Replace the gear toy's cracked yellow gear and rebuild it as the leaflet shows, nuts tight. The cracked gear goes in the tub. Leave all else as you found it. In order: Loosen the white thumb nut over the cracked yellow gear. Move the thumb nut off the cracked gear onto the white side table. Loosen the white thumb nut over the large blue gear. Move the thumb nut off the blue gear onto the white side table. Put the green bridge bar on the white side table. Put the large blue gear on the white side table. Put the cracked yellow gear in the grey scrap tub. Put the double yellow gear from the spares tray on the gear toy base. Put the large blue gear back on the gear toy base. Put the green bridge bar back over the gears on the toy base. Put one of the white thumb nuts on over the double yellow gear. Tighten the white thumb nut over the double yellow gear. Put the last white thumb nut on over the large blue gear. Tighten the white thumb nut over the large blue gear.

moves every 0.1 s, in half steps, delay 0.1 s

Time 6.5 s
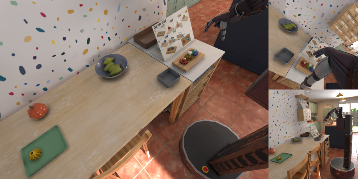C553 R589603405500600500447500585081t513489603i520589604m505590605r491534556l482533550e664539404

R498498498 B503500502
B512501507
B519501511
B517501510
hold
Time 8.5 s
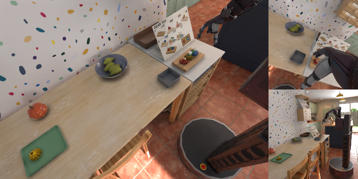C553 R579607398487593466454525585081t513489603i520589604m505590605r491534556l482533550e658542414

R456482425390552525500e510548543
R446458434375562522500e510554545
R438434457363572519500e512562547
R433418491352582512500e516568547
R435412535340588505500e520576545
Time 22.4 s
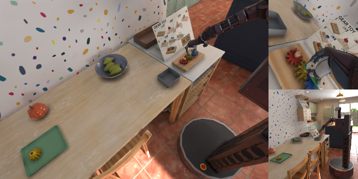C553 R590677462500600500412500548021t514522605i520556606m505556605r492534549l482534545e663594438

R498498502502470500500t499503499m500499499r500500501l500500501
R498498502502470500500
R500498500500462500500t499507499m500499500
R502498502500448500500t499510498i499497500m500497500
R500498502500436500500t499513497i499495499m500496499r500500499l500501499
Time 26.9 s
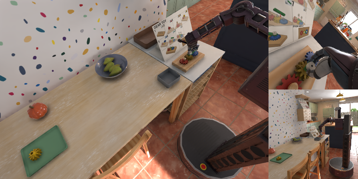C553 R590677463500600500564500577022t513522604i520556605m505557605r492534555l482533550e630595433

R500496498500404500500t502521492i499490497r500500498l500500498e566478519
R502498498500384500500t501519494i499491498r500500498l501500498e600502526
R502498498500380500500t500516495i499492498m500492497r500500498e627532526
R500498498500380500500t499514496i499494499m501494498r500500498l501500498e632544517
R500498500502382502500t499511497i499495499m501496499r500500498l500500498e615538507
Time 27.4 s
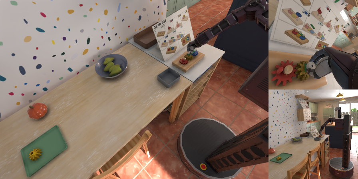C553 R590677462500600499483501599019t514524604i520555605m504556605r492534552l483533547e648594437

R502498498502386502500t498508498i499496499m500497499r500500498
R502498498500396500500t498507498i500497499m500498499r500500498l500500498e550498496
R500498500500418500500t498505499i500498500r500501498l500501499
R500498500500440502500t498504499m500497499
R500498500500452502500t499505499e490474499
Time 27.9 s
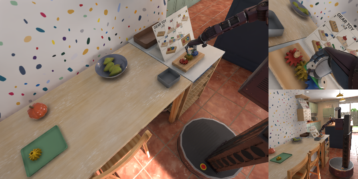C553 R590677462501600500414501551021t513523604i520555605m505557605r492534549l482534544e665597438

R500498502500456502500i499497499r499501500e496496500
R498498502502456502500t499505499
R498498500502448500500t498504499m500498500
R500498500500436500500t498505499r500500501l500500501e526590496
R500498500500430500500t498506499e509592493
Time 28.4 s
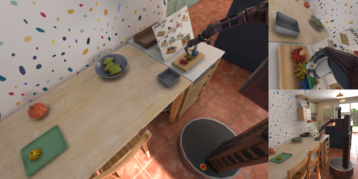C553 R590677462501600501401501512021t514522605i520555605m505556605r491535549l482534544e666599438

R500498502500418500500
R500498500500402500500
R498498498498412502500t498502500i500498500m500499500
R498498498498450502500t500499500i500499500
Rt500498500i500502500m500502500
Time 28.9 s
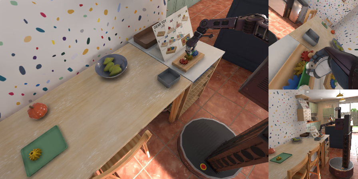C553 R590677462499600500417499445022t514522605i520556605m505557605r491535550l482534545e658615437

R500498498500496498500t499496500i500504500m500505500
R500500500500524498500t499496500i500505500m500505500
R500500500500568498500r500500501e562480503
R502498498500594500500r500499502l500500501
R502496496500588502500t499499500r500499504e560456501
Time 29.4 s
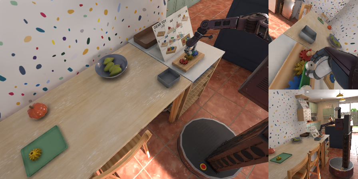C553 R590677463501600500406501467031t514517605i520561606m505562605r491535550l482534545e660615437

R500496496500578502500r500499504l500500501
R498498496500572500500l500500501
R500498494500566500500r500500502l500500501
R500498494498560502500l500500501
R500498494498558502500l500500501
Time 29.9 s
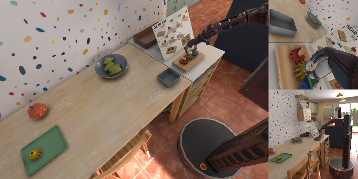C553 R590677463501600500405501530032t513517605i520561606m505562605r492534555l481534547e668602438

R500500496500566500500l500500501
R498500500502586500500l500500501e508564495
R498498502502604500500l501499502
R500498502502616500500e454536502
R498498498502618500500e418504505
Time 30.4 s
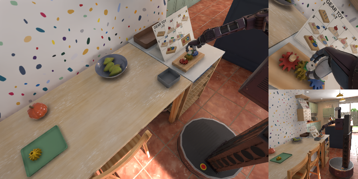C553 R591677463500600499448501586032t513517605i520561606m505562605r492534555l482533549e668609437

R496498498500618500500e398476504
R498500496500620498500e375444496
R500498498500620496500
R500494500502610498500t500506500i500495500m500495500
R500494500502570498500e414450473
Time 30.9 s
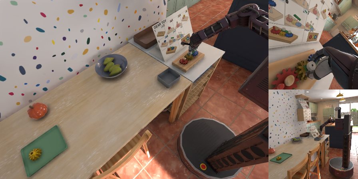C553 R590677462500600499546501589032t513517605i520561606m505562605r492534555l482533550e642602437

R500494498502530498500t500503500i500498500m500497500
R502496498500508498500t500510498i499495499m500496499r500500499e479484492
R500498498500492500500t501514496i499493498m500494498r500500497l500500498e496484496
R500498500500452500500m500495498e525476506
R500498500500410500500t501512497l501500498
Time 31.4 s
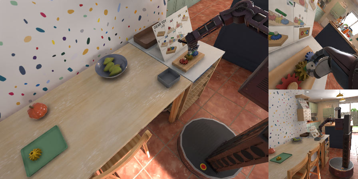C553 R590677463500600500559500580021t513523605i520556605m505556605r492534554l482533549e630594433

R500498498500388500500t500510498i500495499m500497499r500500498l501501498e592494525
R500498496500382500500i500496499r500500498e621524526
R500498498500380500500t500508498m500498500r500500498l500500498e636550521
R500496498500380500500t500506498i499497499r500500498l500500498e625542510
R500496500500384502500t500505499i499498500m500499500r500501498e594522498
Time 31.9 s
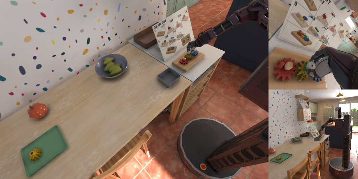C553 R590677462501600499468501595021t513523605i520556605m505556605r492534551l482534546e653596438

R500498498500390502500t499503499i499498500r500501500l500501500
R500498498502412502500l500500501e528494498
R500498498500436502500r500500502l500500502
R500498498500452502500m501499499l500499502
R500498500500456502500t499504499e488488501
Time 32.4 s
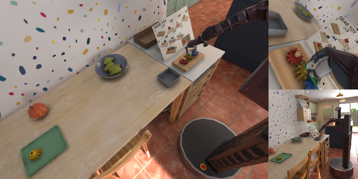C553 R590677462501600499411501545022t513522604i520556606m505556605r492534551l482534546e665596438

R498498502502458500500t499505499i500497499
R498498500502450500500
R498498498500436500500t499507499m500498500r500500499l500500499e530594496
R500498500500428500500t499509498i499497499r500501498l500501498e515598493
R502498500500418500500t499511497i499497499m500498499r500500498
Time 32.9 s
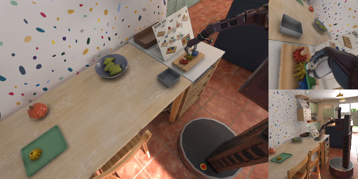C553 R590677463500600500400500501021t514522605i520555605m505556605r492534551l482533547e667604438

R500498498500402500500t498509498r500500498l501501498
R498498498498406502500t499504499i500497499m500498499r500500499l500500499
R498498496498442502500t500499500i500499500m500499500r500500501l500499501
Rt500497500i500501500m500502500
R502498498500494498500t499496500i500504500m500505500
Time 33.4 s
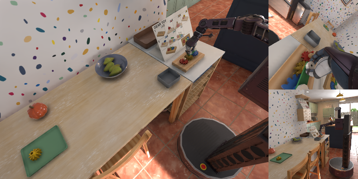C553 R590677463499600500419499442022t516521605i520557605m505556605r492534550l482534545e656616437

R502498498t499496500i500505500m500505500
hold
Rt499498500r500500502l500500501
Rr500499503l500500502
Rt498500500r500499504l500500502
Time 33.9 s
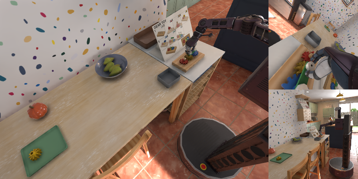C553 R590677463499600499419499441032t514517605i520561605m506561605r492534551l482533546e655616437

Rr500500502
Rr500500502l501500502
hold
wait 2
R500498498502546500500e550486502
R500498498502590498500
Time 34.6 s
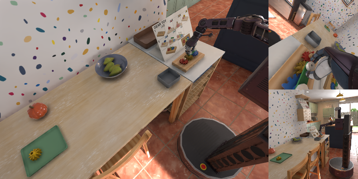C553 R590677463500600500418500443032t513517605i520562605m506561605r492534555l482533549e655616437

R504496496500598500500e574462502
R500496496500586502500
R498498496500574502500e522446502
R498498496500568502500
R500498496498562502500
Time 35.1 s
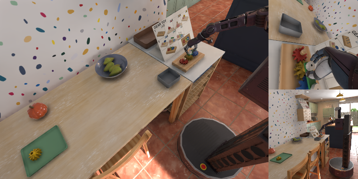C553 R591677463501600500401501515032t513517605i520562605m505561605r492534555l482533549e668606437

R500498494498560502500
R500498496500560502500
R498498498500574500500
R498498500500596500500e498566496
R498498500502610500500
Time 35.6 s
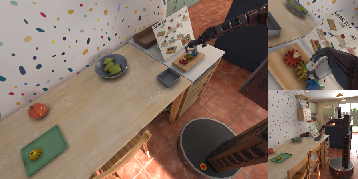C553 R591677462501600499426501567032t513517605i520562605m505561605r492534555l482533549e669603438

R500498500502618500500e440528503
R498498498502618500500e404488506
R496500498500620498500e384454501
R498500496500620498500e365428491
R502498498502620496500t500502500i500499500
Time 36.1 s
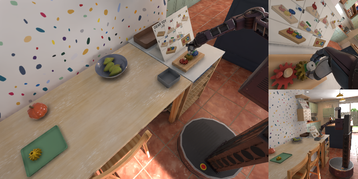C553 R590677462499600499517501598032t513517605i520562605m505561605r492534555l482533549e652607438

R502492500502590498500t500506500i500495500m500496501e391446473
R500492500502548498500e438466479
Ri500495500m500496500e471480488
R500498498500504498500t500504499i500499500m500499499
R500498498500474500500t501511497i499497499m500497498r500500498l500500499e508482501
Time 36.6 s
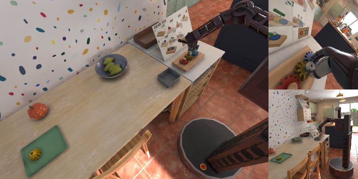C553 R591676463500600500564500577024t513521605i520556605m505557605r492534555l482533549e630595433

R500498498500428500500t501513496i499496498m500496498l500500498
R502498498500394500500t501513497r500500497e580482522
R502498498498382500500t501514496i499494499m500496499l500500498e611512527
R500498498500380500500t501516495i499493498m499494498r500500498l500500498e628536524
R500498498500380502500t500516495i499492498r500500498e628544514
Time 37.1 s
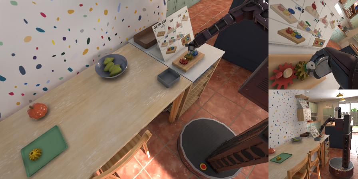C553 R590677462501600499498501600020t514523604i519557605m505556604r492534552l482533547e643592436

R500496500502382502500t500517495i499491498m500493498r500500498l501501498e611540505
R500498498500386502500t500516495m500494498r500500498
R500498498500402502500t500515495i500492498r500500498l500501498
R500498498500424502500t499513496m500495498r500501498e518482497
R500498498502446502500t500511497i500493498m500495499l500500498
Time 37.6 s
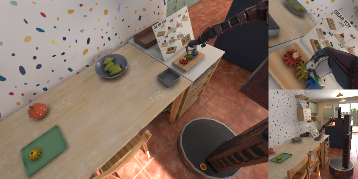C553 R591677462501600499418501557020t513524604i520556605m505556604r492533549l482534544e665597438

R500496498500454502500t500509498i499495499m500497499l500501499e494480498
R498496500502456500500r499501499e498498500
R498498500502454500500m500496499
R498498498500444500500
R500498498500434500500e524592494
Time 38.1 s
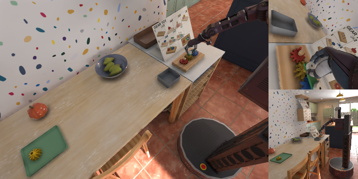C553 R590677462500600500402500519021t513523604i520556605m505556604r491535548l482535543e665597438

R500498500500428500500t499508498i500496499m500498499r500501499
R500498500500414500500i500497499m500499499
R500498498500398500500t498506499i500497500m500499500r500501500
R500498496498420502500t499502500i500499500m500499500r500500501
R500498496498460500500t500499500i499500500m500500501r500499500
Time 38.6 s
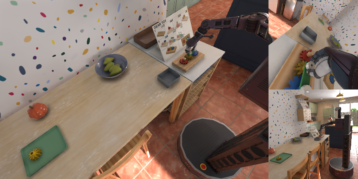C553 R590676463500600500414500450021t513523605i520557606m505556605r491536547l482536543e661614437

R500498496500488498500t500497500i499503500m500502500
R500498496502500498500t500496500i500505500m500505500
R500500498502536500500
R502500500500580498500t500497500i500502500r500500501l500499502
R504498498500594500500r500499505e576466500
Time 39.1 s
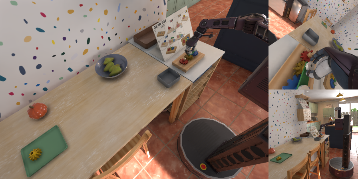C553 R590677463500600500410500455030t513518605i520562606m505561605r492535547l482535543e658615437

R500496496500586502500l501498504e548450502
R498498496500576502500l500499503
R498498496500568502500r500500502l500500503
R500498496500562502500r500500502l500500502
R500498494498560500500
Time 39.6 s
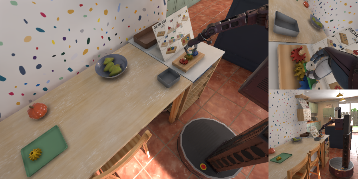C553 R591677463500600501403500523032t513517605i520562606m505561605r492534553l482534548e669604438

R500498494498560500500r500500502l500500501
R500498496500572500500l500500501
R498498500500592500500e504564496
R498498502502608500500r500500501
R500498502502616500500e444532503
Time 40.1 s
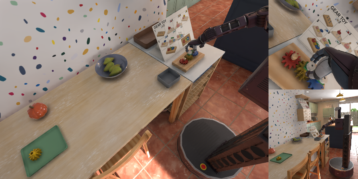C553 R591676462501600499437501578032t513517605i520562606m505561605r492534555l482534549e669606437

R498498498502618500500l500499500e410494505
R496500496500620500500l501499501e390462503
R498500496500620498500
R500498500502620496500
R500494500502600496500t500506500i500494500m500496500e377434470
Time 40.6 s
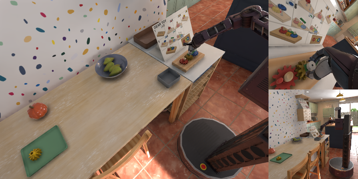C553 R590677462499600499533501594032t513517605i520562606m505561605r492534556l482533550e647604437

R500492500502558498500e426456476
R500494498m500496500e465478487
R502496498500506500500t500507498i500496499m500497499r500500499l500500499e485486493
R500498498500480500500t500511497i500495499m500496499r500500497l500500498e504484500
R500498498500436500500t500508498i500497499m500498499
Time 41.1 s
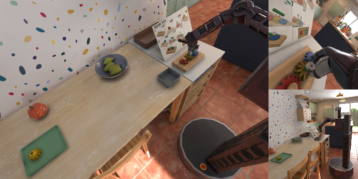C553 R590676463500600500564500577022t513522605i520556605m505557605r492534555l482533550e630594433

R500498498500400500500t500508498i500496499m500497499l500500498e572482520
R502498498500384500500t500508498r500500498l501500498e602502526
R500498496500380500500t500509498i499496499r500500498e629536526
R500498498500380500500r500500498l501500498e634550517
R500496498500384502500t500509498m500496499r500500498l500500498e615540505
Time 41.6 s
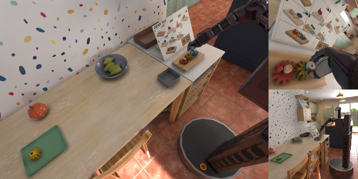C553 R590677462501600499481501598021t514523604i520556605m505556605r492534552l483533547e648594437

R502498498502386502500r500500498e586518497
R500498498500396502500t499507498m500497499r500500498l500500498
R500498498500420502500r500501498l500501499e516484499
R500496498500442502500t499505499
R500498498500452502500t499506498i500496499e488474499
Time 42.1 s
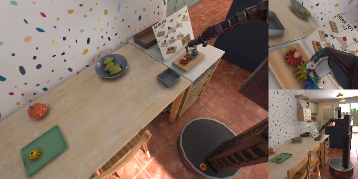C553 R591677462501600500414501551021t513523604i520556605m505557605r492534549l482533544e665597438

R500498500502456502500t499507499r499501500l500501500e496500500
R498496500502454500500
R498498500502444500500t500509498i499495499m500496499r500501499l500501499
R500498500500434500500i499496499m500497499e526592494
R500498500500428500500t499507498i499498499m500498499r500501499
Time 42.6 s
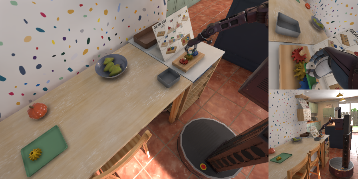C553 R590676462500600500400500509021t514522605i520555605m505556604r492535548l482535544e666600438

R502498500500414500500t499505499m501499500
R500498498500398500500t498504499r500500501l500500501
R498498496498418502500t499502500i500498500m500499500
R498498496498456500500t500499500i500499500m499500500r500499500l500500499
Rt500498500i500503500m499502500r500500499l500500499
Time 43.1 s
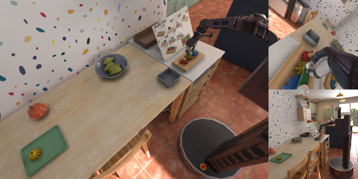C553 R590676463499600500417499444022t514522605i520556605m505557605r492535548l482535544e657615437

Rt499496500i500505500m500505500
R500498498500498500500
Rm500502500r500500501l500500501
Rt499498500
Rr500499505l501498504
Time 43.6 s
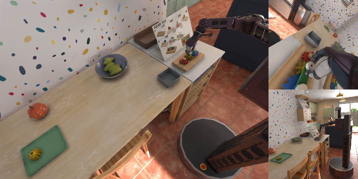C553 R590676463499600499419499441031t514518605i520561605m505561605r492535548l481535543e655615437

Rm500501500r500499504l500499503
R500500496502514500500l501499505
R500500498502556498500r500500502
R502498500500590498500l501499502e576470502
R502496498500594502500r500500502l500500501
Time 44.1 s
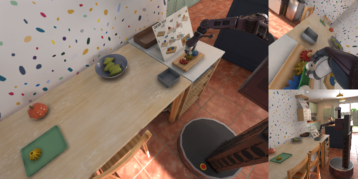C553 R590677463501600500408501462032t513517605i520561605m505562605r492534553l482533549e660615437

R500496496500582502500l500500501
R498498496500572502500r500500502e516444503
R500498496500566502500
R500498494500562500500
R500498494498560500500
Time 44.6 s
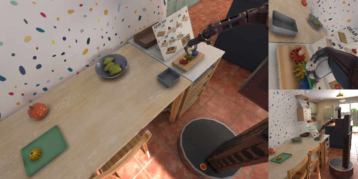C553 R591676463500600500404500527032t513517605i520561605m505562605r492534555l482533550e668602438

R498498496498562500500
R500500500500580500500
R498498502502598500500e498572496
R498496502502614502500e472566498
R500498500502620500500e436532501
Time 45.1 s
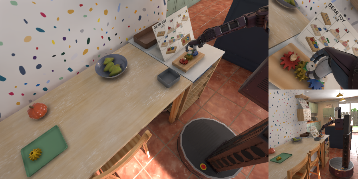C553 R590676462500600499442501582032t513517605i520561605m505562605r492534555l482533550e668606437

R498500498502620500500e400486504
R498502496500618498500e376448500
R500500498500618498500
R502496500502618496500t499505500i500496500m501497500
R500492500502584498500t499506500i500495500m501495500e399446472
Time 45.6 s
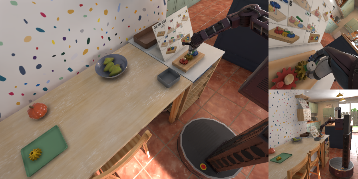C553 R590677462499600499541501591032t513517605i520561605m505562605r492534555l482533550e644602437

R498492498502540500500i500495500e444464480
R502496498500512500500t500503499i500499500m500499500e477484492
R502498498500500498500t501508498i500497499m499498499r500500499l500500499
R500498498500464498500t501514496i499494498m499496498r500500497l500500498e514482503
R500498498500420498500t501516495i499494498m500495498
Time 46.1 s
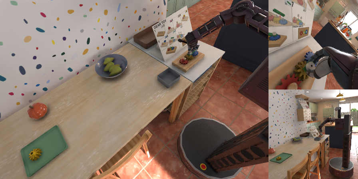C553 R590676463500600500562500578022t513522605i520556605m505557605r492534555l482533550e630594433

R502498498500390500500t501516495i499493498m500495498l501500498e582482521
R502498498498382500500r500500498l501500498e615512527
R500498498498380500500r500500498e634542523
R500496500500380502500t500514496r500500498l500500498e627546512
R502496500502380502500r500500498l500500498e608528501
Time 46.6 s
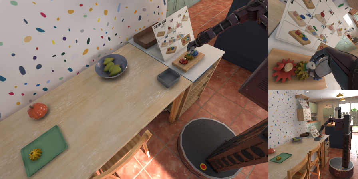C553 R590677462501600499473501596020t513524604i520556605m505556604r492534551l483533547e651595438

R502498498502382502500
R500496500502408502500t500512496m500496499r500500498l500500498
R500496500500438502500
R498496498500458502500
R500498498500462500500t499511497i499494499r499501499l500501499
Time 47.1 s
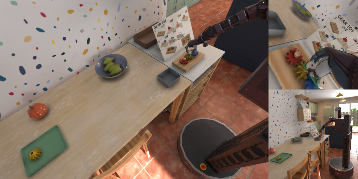C553 R591677462500600500413500549020t513524604i520556605m505556604r492534549l482533544e664595438

R500496500500466500500t499510498i499495499m500497499
R498496502502468500500
R498496500502462500500r500501499l500501499e539560505
R500498500500448500500t499512496
R500498500500434500500t499511497r500501499
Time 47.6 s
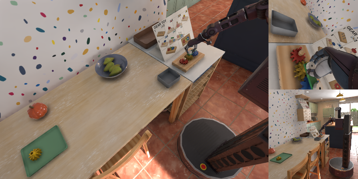C553 R591676462501600500402501519020t513523605i520556605m505556604r491535547l482535543e663594438

R500498500500424502500t499509498i500496499m501499500
R500498500500410502500t498508498e462554499
R500498498498398500500t499507498i500497499
R498496496498424500500t499502499i499498499m500499499
R498498496498464500500t500499500i499500500m499500500
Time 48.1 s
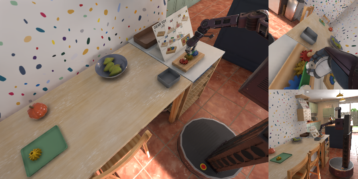C553 R590676463500600500414500448021t513523604i520556605m506557605r492536547l482535543e659611438

R500498498500490500500t500497500i499503500m499503500
R502498498500502500500t499497500i500505500m499505500
R502498498500540498500m500503500
R502500498502582498500t500497500i500502500r500500501l500500501e574468502
R502498498500596500500t500498500r500497503l500498504
